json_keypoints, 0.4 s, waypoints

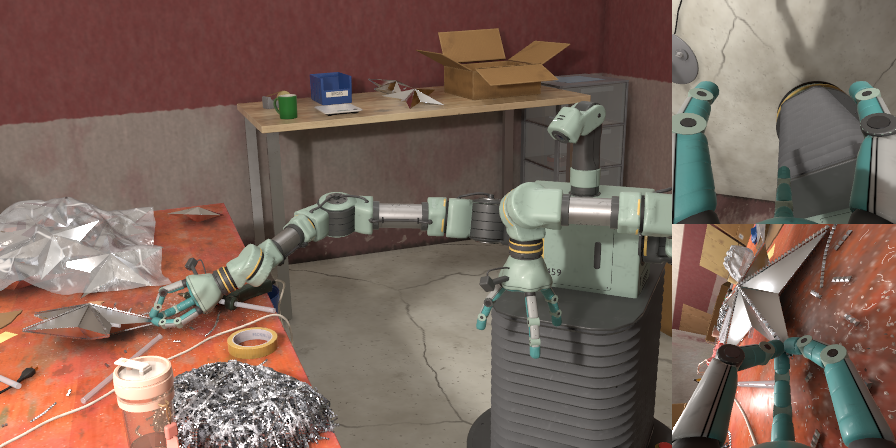R 627 -761 727, 67 -65 -37, -27 26 -93, 2, tips 0 -8 143, 9 3 145, -9 2 144. L 452 -7 763, 0 0 -100, 0 -100 0, 142, tips 0 82 147, 71 -41 147, -71 -41 147. Camera 1718 365 1378, -82 -49 -29, -50 86 -5
{"right": {"points": [547.0, -682.8, 771.3, 629.8, -763.6, 737.4, 623.9, -757.9, 716.8], "thumb": [0.0, -8.2, 143.5], "index": [8.9, 3.3, 144.9], "middle": [-9.2, 2.5, 144.5]}, "left": {"points": [452.2, -7.3, 883.0, 451.9, -88.1, 762.9, 452.0, 74.0, 763.2], "thumb": [0.0, 82.0, 146.6], "index": [71.1, -41.0, 146.5], "middle": [-71.1, -41.0, 146.5]}}

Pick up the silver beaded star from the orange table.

{"right": {"points": [557.7, -696.5, 773.0, 646.5, -785.6, 766.7, 628.7, -765.3, 694.9], "thumb": [0.0, -36.5, 146.7], "index": [31.2, 18.0, 146.7], "middle": [-31.4, 18.1, 147.0]}, "left": {"points": [452.2, -7.1, 883.0, 452.1, -88.1, 762.9, 452.1, 74.0, 763.0]}}
